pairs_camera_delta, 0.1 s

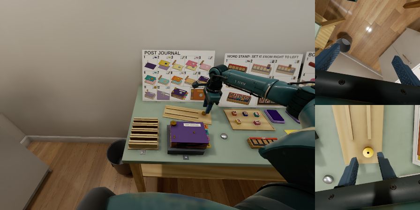R 261 17 708, 0 74 67, 4 -67 74, 41. L -414 51 132, 0 74 67, -93 25 -28, 110. Base. Head -22 42. Camera 541, 0 -74 -67

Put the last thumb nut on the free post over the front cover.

R: position x=+0 y=+21 z=+20 rotation rx=+0.3 ry=+0.5 rz=+0.0 | L: position x=+0 y=+0 z=+0 | base forward=+0 left=+0 turn_left=+0.0
